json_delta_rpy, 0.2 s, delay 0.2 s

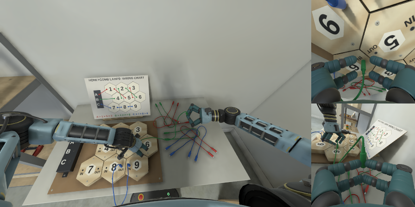R 458 -202 186, 29 91 -29, 93 -20 31, 5, tips 19 -10 108, 19 11 108, -19 4 107, -19 -6 107. L 358 70 58, 18 -18 -97, 71 71 0, 23, tips 19 20 109, 19 -19 109, -19 -20 109, -19 20 109. Base. Head -5 48. Camera 132 -8 670, 67 -6 -74, -9 -100 0

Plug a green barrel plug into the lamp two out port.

{"right": {"grip": 0.00}, "left": {"position": {"x": 0.7, "y": -2.0, "z": 31.3}, "rotation": {"roll": -0.5, "pitch": -0.2, "yaw": -0.5}, "grip": 0.21}}
